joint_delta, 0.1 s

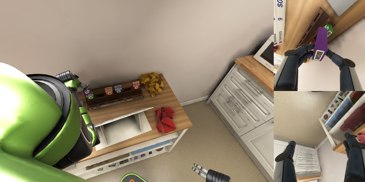R joints -3 -26 118 -32 -80 -77, 368 -239 122, 32 17 -93, -1 98 17, 126, tips 0 -75 146, 12 74 147, -12 74 147. L joints 61 16 93 5 -65 -151, 414 685 233, 39 -9 -92, 16 99 -3, 23, tips 0 20 145, 12 -19 146, -12 -22 147. Torso joints 837. Base. Head 32 52. Camera 95 42 975, 52 33 -79, 53 -85 0

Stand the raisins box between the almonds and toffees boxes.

R501500500501500500500 L433496524489474520486t500487495i500513495m500512496 B500500500 E500500
